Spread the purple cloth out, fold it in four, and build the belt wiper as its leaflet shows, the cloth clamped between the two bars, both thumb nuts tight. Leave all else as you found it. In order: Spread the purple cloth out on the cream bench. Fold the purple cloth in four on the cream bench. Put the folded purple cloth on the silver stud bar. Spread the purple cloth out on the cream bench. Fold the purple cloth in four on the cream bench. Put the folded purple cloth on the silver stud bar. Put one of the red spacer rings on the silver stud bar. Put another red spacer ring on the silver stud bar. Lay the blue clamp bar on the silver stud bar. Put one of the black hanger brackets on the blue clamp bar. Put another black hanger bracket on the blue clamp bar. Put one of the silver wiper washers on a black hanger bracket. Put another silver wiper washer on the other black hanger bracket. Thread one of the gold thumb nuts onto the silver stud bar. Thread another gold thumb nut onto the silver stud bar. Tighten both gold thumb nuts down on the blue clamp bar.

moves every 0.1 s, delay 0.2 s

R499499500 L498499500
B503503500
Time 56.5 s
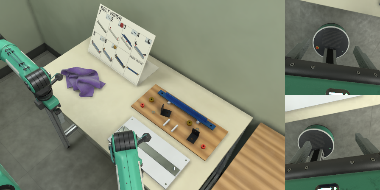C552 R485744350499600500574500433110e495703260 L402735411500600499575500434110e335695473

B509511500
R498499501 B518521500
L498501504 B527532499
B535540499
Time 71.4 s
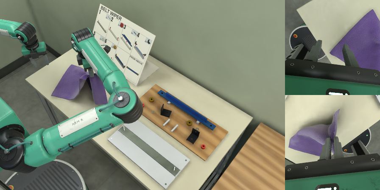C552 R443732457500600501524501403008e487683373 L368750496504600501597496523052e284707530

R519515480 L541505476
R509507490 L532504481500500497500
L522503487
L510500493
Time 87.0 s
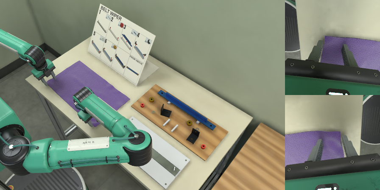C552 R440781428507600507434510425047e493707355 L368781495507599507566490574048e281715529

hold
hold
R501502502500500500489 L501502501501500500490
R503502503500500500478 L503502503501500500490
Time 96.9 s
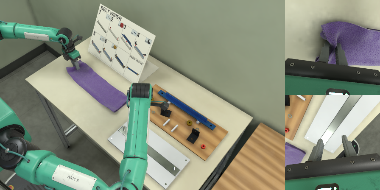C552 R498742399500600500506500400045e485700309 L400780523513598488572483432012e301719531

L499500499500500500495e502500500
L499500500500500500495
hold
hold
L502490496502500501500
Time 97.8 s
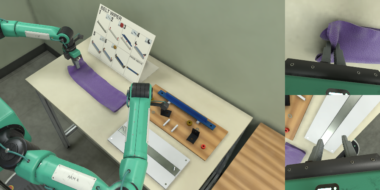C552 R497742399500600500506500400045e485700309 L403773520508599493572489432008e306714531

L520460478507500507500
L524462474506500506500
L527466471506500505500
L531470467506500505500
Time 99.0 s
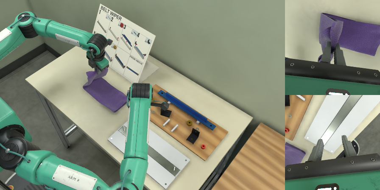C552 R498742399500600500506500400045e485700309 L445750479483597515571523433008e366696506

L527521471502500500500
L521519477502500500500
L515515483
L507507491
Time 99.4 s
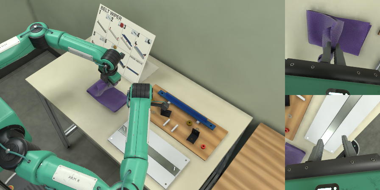C552 R498742399500600500506500400045e485700309 L456758469482597518570525434008e379700492

L501502498500500500500
L498499501
hold
hold
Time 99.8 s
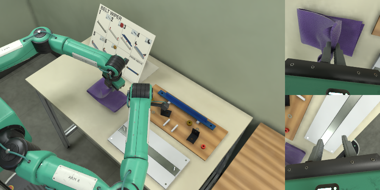C552 R498742399500600500506500400045e485700309 L458760467482597518570526434008e381702490

hold
L502507497
L505515494
L506521492
L506521492
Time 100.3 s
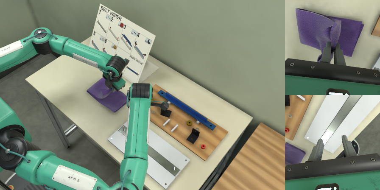C552 R498742399500600500506500400045e485700309 L459763466481597518570526434008e383704488

L504520493
L503517495
L501510497
hold
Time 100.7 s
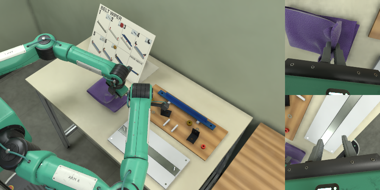C552 R498742399500600500506500400045e485700309 L462772463481597518570526434008e385708484

hold
hold
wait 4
L496498503500501500515
L493497505500501500534
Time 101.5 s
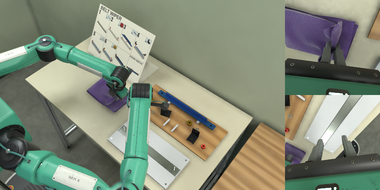C552 R498742399500600500506500400045e485700309 L462773463482597518570526434008e385709484

L492496507500500500500
L494497504499500499500
L503500495495500495500
L513503485490500491500
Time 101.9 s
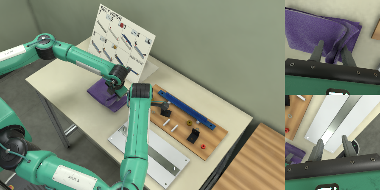C552 R498742399500600500506500400045e485700309 L460772465482597518570525433042e383708487

L519504479489500490500
L521502477491500491500
L521498475493500493500
R498499501500499500526 L520492477495500495500
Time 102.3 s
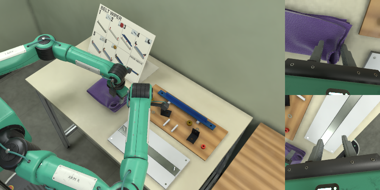C552 R498742399500600500506500400045e485700309 L469773456496600504572506431042e384712487

R494502509501497500500 L512479486497500497500
R489505519503494500500 L502467497499499498493
R483509531504490500500 L489459508500497499500
R478511539505486500500 L478459515500495499500
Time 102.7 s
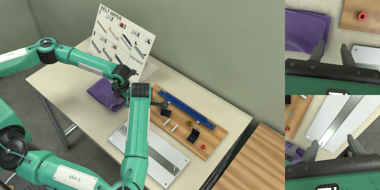C552 R495744404499600502512502401071e486700311 L473764452500600500573500432035e386709483

R476513543506485501500 L466469523500492500500
R476513543507485502500e509499530 L456482529500489500500
R477514543507485502500 L446490535499487500500
R476513543506485502500 L439492540499485500500
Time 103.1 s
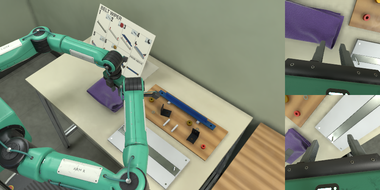C552 R486750422496599510532511406071e490700323 L458753461501600501581500441035e376702497

R475513543506485503500 L434493543500483501500
R475513543506485503500 L432493544500482501500
R476514542506485503500 L432493543500482501500
R476513542506485503500 L433493543499483501500
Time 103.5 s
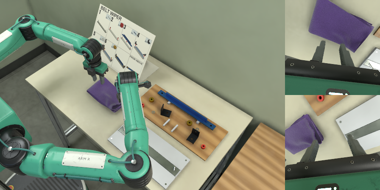C552 R477755437490598515549518415071e493701337 L435750476501600500591499459035e352701517

R476513541505485504500e502508540 L433493544499483501500
R477512539505486504500e500506540 L432493544500482501500
R481510532504489503500e499507532 L432493544500482501500e426498517
R486507523503492502500 L432493543500483501500e424497511
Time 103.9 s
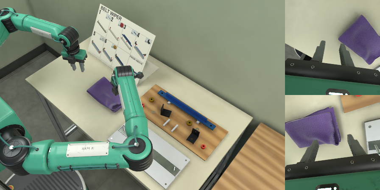C552 R468761454481596519565527428071e493704353 L407748493501600500599499483035e322701529

R492502512 L433492543500483501500
R497501503501499500500 L434494542500483501500
R499499499 L441493538500484501500
L449494532500487501500
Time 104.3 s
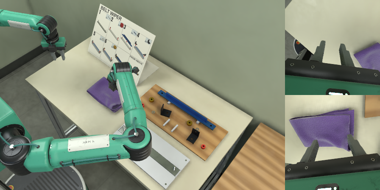C552 R464763461478596520569530434071e493706359 L380745510501600500600499507035e290700530

L462496524500490501500
L475497517500493501500
L487498508
L495499502
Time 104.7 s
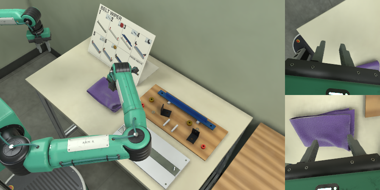C552 R464763461478595520569530434071e493706359 L362743521501600500597500523035e272702527

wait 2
L500499499
hold
L501499499e503497501
L501499498e503497501
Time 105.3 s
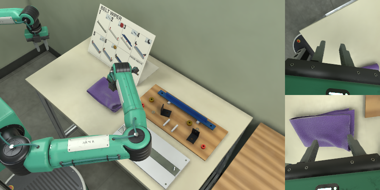C552 R464763461478595520569530434071e493706359 L362743521500600500597500523035e271702527

Le503497500
hold
hold
R503507496
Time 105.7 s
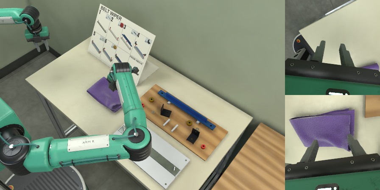C552 R464763461478595520569530434071e493707359 L362743521500600500597500523035e271701527

R505519492
R507525490
R506523491
R503521494
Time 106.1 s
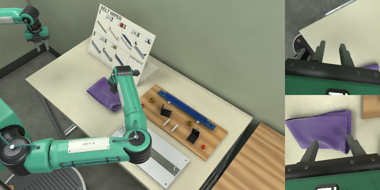C552 R466771458478595520569530434071e493710357 L362743521500600500597500523035e271701527

R501518498
R500517499
R499514499
R499509499
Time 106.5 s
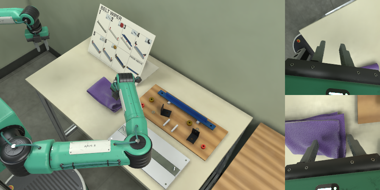C552 R467778457478595520569530434071e493714356 L362743521500600500597500523035e271701527

hold
hold
hold
R498501500501500501489
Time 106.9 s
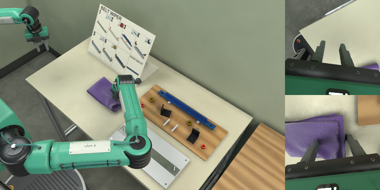C552 R467779457479596520569529434071e493714356 L362743521500600500597500523035e271701527

R496500502501500501478
R495499503
R495496503501500500490
R495496503501500500490 L499499499
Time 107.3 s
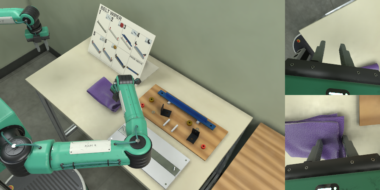C552 R466780458478595520569530434049e493715357 L362743521500600500597500523035e271701527

R496497503500500500490
R496498503500500500490
R496497503500500500490
R495497503500500500490
